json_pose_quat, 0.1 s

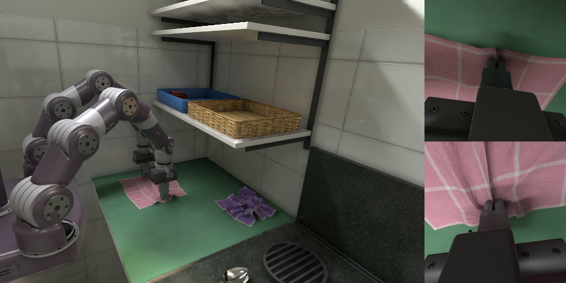R 452 21 853, 0 0 -100, 100 3 0, 2. L 444 234 853, -1 0 -100, 100 4 -1, 2. Base. Camera 100 -836 1415, 53 79 -33, 84 -54 6
{"right": {"position": [0.452, 0.021, 0.853], "rotation": [0.000, -0.697, -0.717, 0.002], "gripper": 0.002}, "left": {"position": [0.444, 0.234, 0.853], "rotation": [0.001, -0.693, -0.721, 0.004], "gripper": 0.002}, "base": [0.000, 0.000, 0.000]}

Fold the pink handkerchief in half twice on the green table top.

{"right": {"position": [0.452, 0.021, 0.862], "rotation": [0.002, -0.697, -0.717, 0.003], "gripper": 0.004}, "left": {"position": [0.444, 0.234, 0.862], "rotation": [0.001, -0.693, -0.721, 0.006], "gripper": 0.004}}
